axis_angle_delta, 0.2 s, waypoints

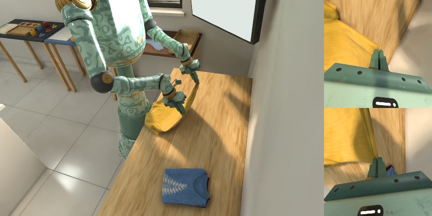R 420 -186 217, 45 4 -89, 89 -3 45, 4. L 428 91 215, 44 -4 -90, 90 2 44, 3. Base. Camera 637 -910 1015, -29 64 -71, 94 34 -9

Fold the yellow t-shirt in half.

right position: 1.5 0.0 -1.2; rotation: 0.14 0.99 0.06 0.3; gripper: 0.2
left position: 1.3 0.0 -1.3; rotation: 0.11 0.57 -0.81 0.7; gripper: 0.2
base: 0.0 0.0 0.0
